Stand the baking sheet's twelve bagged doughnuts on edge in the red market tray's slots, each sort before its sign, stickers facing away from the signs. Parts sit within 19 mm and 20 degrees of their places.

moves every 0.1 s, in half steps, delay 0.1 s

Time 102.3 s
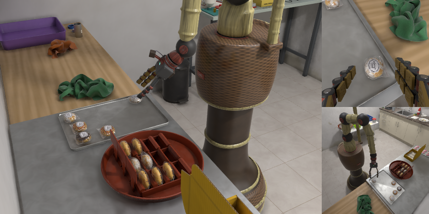C532 R480676566434573514505485599080e544523577

hold
hold
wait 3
R502498499
hold
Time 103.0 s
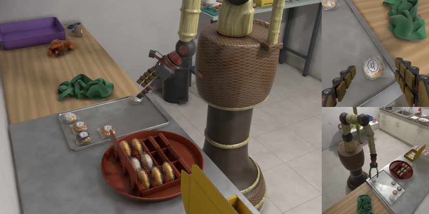C532 R480676567434573515506485599080e544524577

hold
hold
R491512504
R481528507
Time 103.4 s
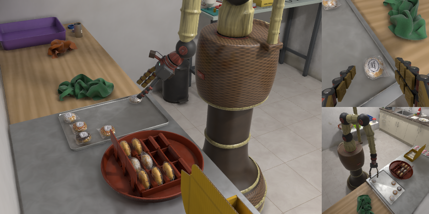C532 R480676566434573515506485599080e544524576

R481542507
R487542506
R495534503
R499520502499498502500
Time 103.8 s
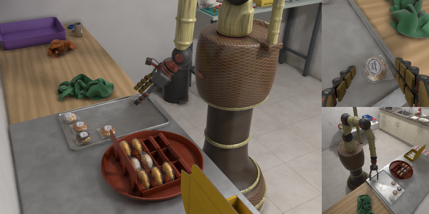C532 R476685567434573515506485599080e539531575

R503508503
R503502503
hold
hold
